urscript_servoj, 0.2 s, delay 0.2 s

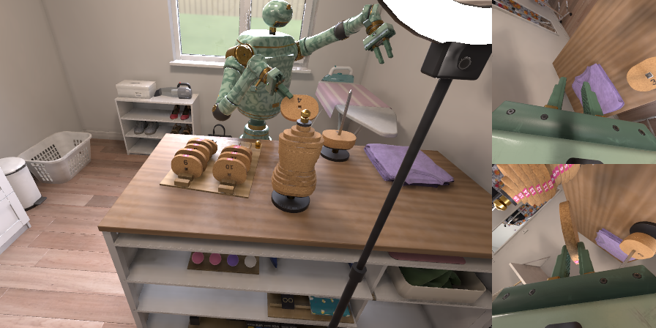R joints 27 36 9 138 73 -110 -8, 499 -320 1127, 88 10 -47, -46 43 -78, 15. L joints 124 8 -97 52 115 -73 148, 697 18 1286, 66 -27 -70, -71 7 -70, 29. Torso joints 332. Base. Camera 1149 -1144 1443, -62 57 -53, 66 75 5
servoj([0.4671, 0.6291, 0.1551, 2.4105, 1.2765, -1.9202, -0.1358]) # right
rq_move(220) # right
servoj([2.1699, 0.1328, -1.6963, 0.9079, 2.0061, -1.2678, 2.5766]) # left
rq_move(188) # left
set_torso([0.332])
set_base([0.000, 0.000, 0.0000])

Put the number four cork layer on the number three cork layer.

servoj([0.7019, 0.4496, -0.2263, 2.3325, 0.8777, -1.8813, -0.1908]) # right
rq_move(238) # right
servoj([2.1719, 0.1329, -1.6951, 0.9075, 2.0080, -1.2697, 2.5762]) # left
